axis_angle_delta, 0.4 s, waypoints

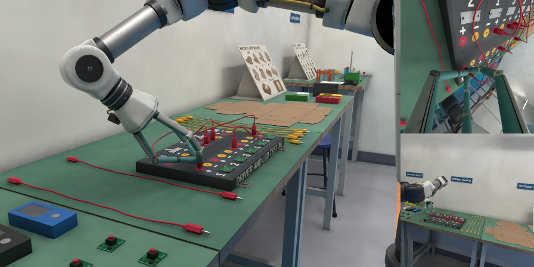R 442 -76 852, -46 -57 -67, -44 -51 74, 1, tips 0 -2 196, 9 3 199, -9 4 198. Base. Camera 96 605 1102, 43 -87 -25, -90 -44 1

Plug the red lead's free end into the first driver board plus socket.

position: 0.1 0.0 -0.4; rotation: 0.60 -0.76 0.26 0.2; gripper: 0.0; thumb: 0.0 0.4 -0.1; index: -1.4 -0.6 -0.6; middle: 1.4 -0.7 -0.6
